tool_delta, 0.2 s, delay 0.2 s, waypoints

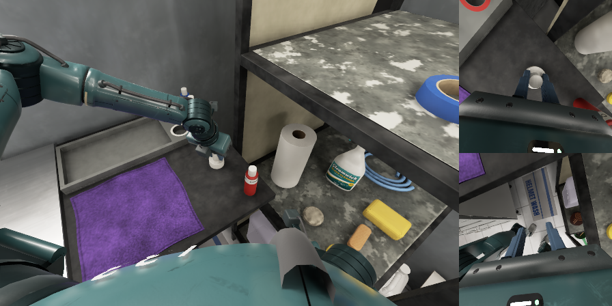R 87 505 127, -31 90 30, 86 13 50, 42. L -40 481 426, 14 94 30, 90 0 -44, 23. Base. Head 15 48. Camera 1424, 0 74 67, 100 0 0

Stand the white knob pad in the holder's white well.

R500500500500500500500 L505493491500500499496 B500500500
